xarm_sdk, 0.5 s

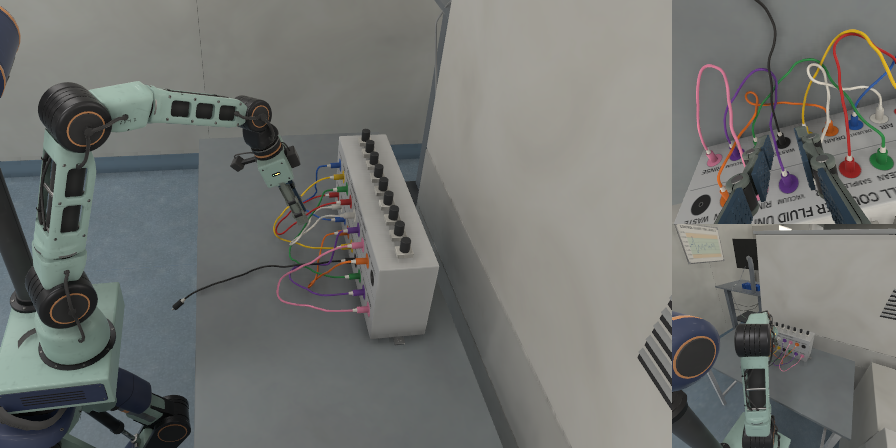R 516 210 1066, 37 0 -93, 2 100 1, 28. Base. Camera 350 -907 1972, 17 75 -64, 98 -18 5
arm.set_servo_cartesian([516.0, 210.5, 1066.3, 179.7, 21.7, 178.7])
arm.set_gripper_position(175)
base.move(0.0, 0.0, 0.0)

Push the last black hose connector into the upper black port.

arm.set_servo_cartesian([515.8, 211.0, 1066.3, 179.8, 21.8, 178.8])
base.move(-47.0, 66.9, 0.1)
